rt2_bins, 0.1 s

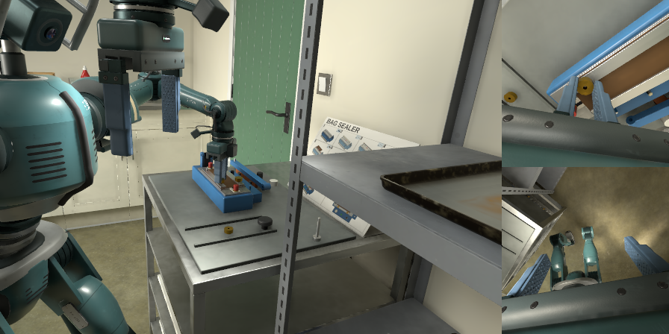R 379 -173 383, 0 0 -100, 0 -100 0, 110. L 294 435 104, -2 1 -100, 20 98 1, 22. Base. Camera 577 -549 481, -18 93 -31, 98 21 5

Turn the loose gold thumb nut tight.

0 128 128 128 128 128 128 0 128 128 128 128 129 149 180 128 128 128
